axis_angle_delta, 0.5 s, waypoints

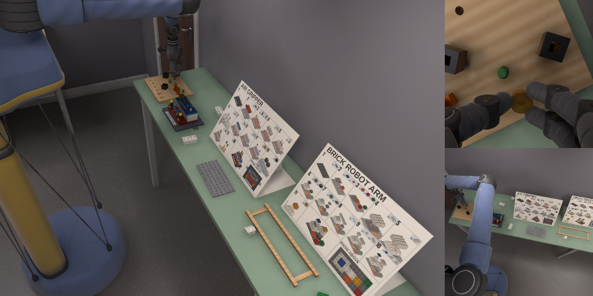R 819 55 60, 0 0 -100, 76 65 0, 14, tips 0 -19 176, 15 17 178, -15 18 178. Base. Camera -207 -1364 1004, 54 54 -65, 73 -69 4

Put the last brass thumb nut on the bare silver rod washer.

position: -2.7 -5.2 3.1; rotation: 0.00 0.01 1.00 38.5; gripper: 0.0; thumb: 0.0 1.2 -0.4; index: 0.0 -1.0 -0.4; middle: 0.0 -1.0 -0.3
base: 0.0 0.0 0.0
